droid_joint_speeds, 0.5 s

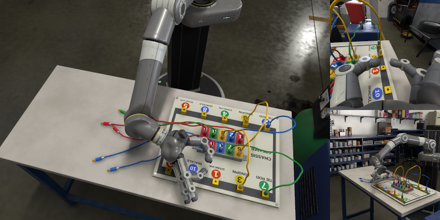R joints 38 73 8 57 48 85 -62, 813 -199 132, 61 73 -30, 77 -64 2, 23, tips 0 -24 158, 30 125 157, 0 22 160, -30 125 157. Torso joints 810. Base. Camera 1084 -405 919, -55 12 -83, 22 98 0

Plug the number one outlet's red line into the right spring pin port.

[0.27, -0.49, -0.12, 0.52, -0.21, 0.11, -0.10, 0.85, 0.000, 0.000, 0.000, 0.000, 0.000, 0.000, 0.000, 0.000, 0.000, 0.000, 0.000, 0.000, 0.000, 0.000, 0.000, 0.000]
